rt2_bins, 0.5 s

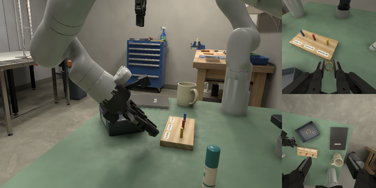R 451 -304 338, 0 0 -100, 0 -100 0, 85. L 390 -4 59, -72 -18 -67, -24 97 0, 24. Camera 372 518 301, 8 -96 -28, -100 -9 3

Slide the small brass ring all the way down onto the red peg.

0 128 128 128 128 128 128 0 128 128 145 128 128 128 186
